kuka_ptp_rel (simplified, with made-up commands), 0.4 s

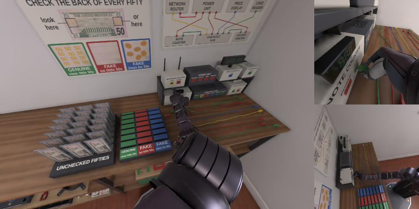R joints 7 32 39 74 -21 -72 109, 321 -675 45, 42 -41 -81, -72 -69 -2, 4, tips 10 27 104, 13 49 105, 6 38 53, -9 36 47, -19 35 43. Torso joints 699. Base. Head -52 45. Camera 100 -67 623, 44 -56 -71, -79 -61 0

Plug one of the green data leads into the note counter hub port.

PTP_REL {A1 0.64, A2 0.25, A3 -0.31, A4 -1.08, A5 -0.21, A6 0.46, A7 0.19}
GRIP(0.0)
